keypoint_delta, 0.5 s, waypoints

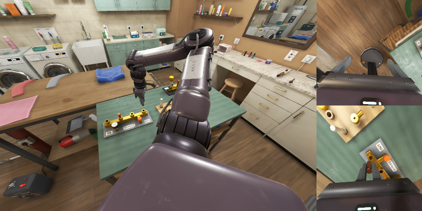R -104 473 532, 1 100 0, -14 0 -99, 15. L -426 281 -40, 0 100 0, 34 0 94, 110. Base. Head -70 44. Camera 615, 0 69 72, 100 0 0

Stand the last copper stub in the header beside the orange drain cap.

R423530458496500485500500515 L501500500 B500500500
